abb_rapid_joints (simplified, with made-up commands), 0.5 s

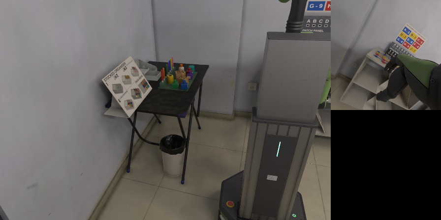R joints 15 6 127 -82 9, 561 -189 953, 40 -1 -92, 91 -10 40, 70, tips 15 4 125, 24 90 125, 6 90 126, -10 40 66. Torso joints 659. Base. Camera -1177 216 1628, 81 26 -53, 26 -96 -6
MoveAbsJ [15.4,5.9,126.7,-81.7,8.5], v10, fine, tool0;
g_MoveTo 70.4;
Set_thumb [15.0,4.2,124.6];
Set_index [23.9,89.5,125.1];
Set_middle [6.3,89.7,125.6];
Set_ring [-10.1,40.2,66.2];
Set_torso [659.3];
Set_base [0.0,0.0,0.0];

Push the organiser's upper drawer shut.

MoveAbsJ [15.4,5.6,126.7,-81.7,8.2], v500, fine, tool0;
Set_thumb [15.1,4.0,124.5];
Set_index [23.9,89.7,125.1];
Set_middle [6.3,89.9,125.6];
Set_ring [-10.1,40.3,66.2];
Set_base [157.9,14.5,10.6];
